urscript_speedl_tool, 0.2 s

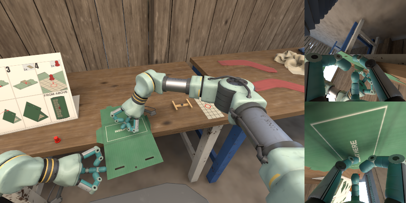R -126 500 425, -47 87 -15, -30 -32 -90, 11, tips 0 2 145, 17 9 108, -17 10 108. L -170 508 240, 67 67 33, -74 65 18, 10, tips 0 0 147, 17 -9 109, -17 -9 108. Base. Camera 514, 0 64 77, 100 0 0

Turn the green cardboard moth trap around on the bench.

speedl(in_tool([0.000, 0.000, 0.000, 0.00, 0.00, 0.00]), a=5) # right
rq_move(233) # right
set_thumb([0.000, 0.000, 0.000]) # right
set_index([0.000, 0.000, 0.000]) # right
set_middle([0.000, 0.000, 0.000]) # right
speedl(in_tool([0.018, -0.094, 0.082, 0.00, 0.00, 0.00]), a=5) # left
rq_move(238) # left
set_thumb([0.000, 0.000, 0.000]) # left
set_index([0.000, 0.000, 0.000]) # left
set_middle([0.000, 0.000, 0.000]) # left
set_base([0.000, 0.000, 0.00])
